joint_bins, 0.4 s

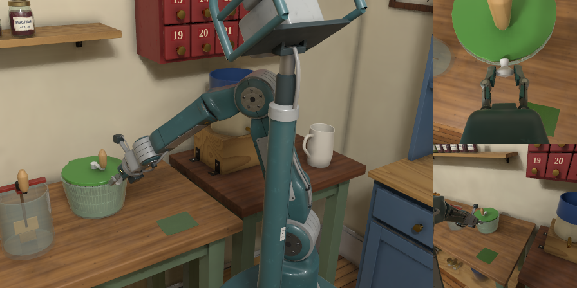R joints -31 12 118 112 -15 82, 514 246 137, 71 15 -69, 20 -98 0, 30. Camera -650 763 786, 73 -56 -39, -60 -80 2

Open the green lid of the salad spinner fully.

128 125 128 129 128 127 75
